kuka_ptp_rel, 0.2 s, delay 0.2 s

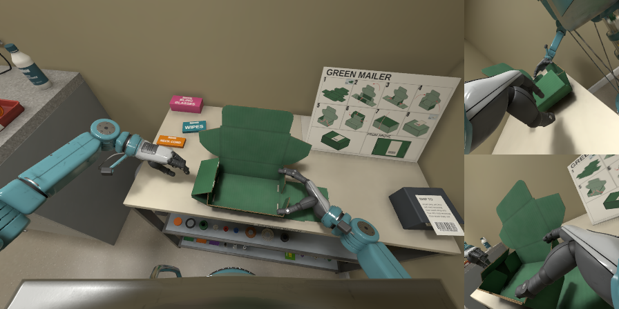R joints -15 24 -8 95 124 -35 -33, 370 -146 81, 16 96 -21, 98 -14 10, 96, tips 22 -16 121, 21 111 121, 9 114 122. L joints 40 40 -47 74 115 -73 -91, 429 167 92, -5 -40 -91, 11 91 -41, 25, tips 15 -19 124, 16 -75 125, 6 -43 74. Torso joints 378. Base. Head 0 54. Camera 117 0 624, 58 0 -81, 0 -100 0

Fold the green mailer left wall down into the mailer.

R: PTP_REL {A1 -0.11, A2 0.00, A3 0.04, A4 0.10, A5 0.01, A6 0.00, A7 -0.04}
L: PTP_REL {A1 -0.61, A2 -3.44, A3 0.61, A4 -5.25, A5 1.18, A6 -1.38, A7 -4.50}
